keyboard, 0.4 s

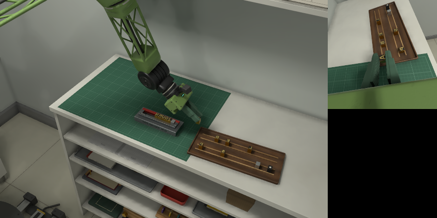R 144 835 908, 72 61 -33, -42 1 -91, 16. Base. Camera 924, 1 65 76, 100 -1 0

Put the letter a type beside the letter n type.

> a82 r4 w37 e2 x16
